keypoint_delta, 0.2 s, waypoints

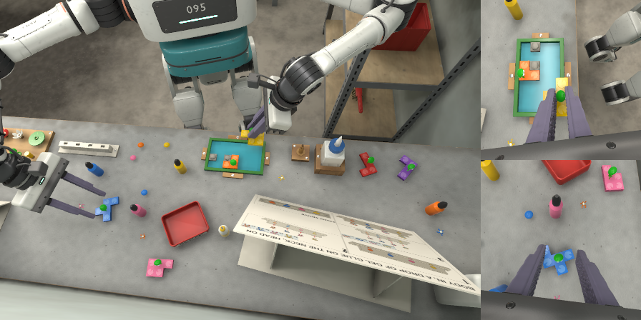R -430 725 202, 41 90 -12, -28 0 -96, 50. L -11 719 402, -42 91 3, -1 -4 100, 15. Base. Camera 1601, -6 92 40, 100 6 0

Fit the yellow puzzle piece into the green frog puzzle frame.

R500500500 L495504493501501476500499505 B500500500
